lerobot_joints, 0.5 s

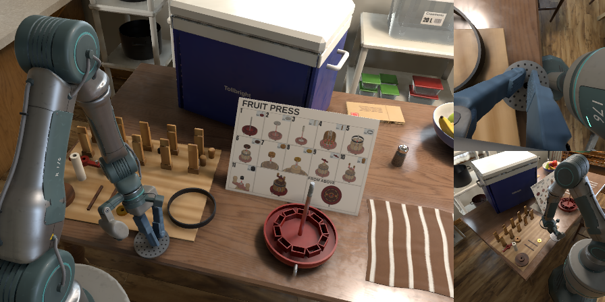R joints 9 34 137 -48 30 -24, 319 -141 793, -25 -33 -91, -87 50 6, 9. Torso joints 143. Base. Camera -299 -365 1706, 74 4 -67, 7 -100 2
{"j1.pos": 9.5, "j2.pos": 33.8, "j3.pos": 137.4, "j4.pos": -48.5, "j5.pos": 29.8, "j6.pos": -23.7, "grip.pos": 10, "t1.pos": 142.6, "forward.pos": 0.0, "left.pos": 0.0, "turn_left.pos": 0.0}

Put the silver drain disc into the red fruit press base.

{"j1.pos": 9.9, "j2.pos": 34.8, "j3.pos": 139.4, "j4.pos": -51.5, "j5.pos": 28.5, "j6.pos": -19.4, "grip.pos": 10, "t1.pos": 142.1, "forward.pos": -0.2, "left.pos": -0.1, "turn_left.pos": 0.0}
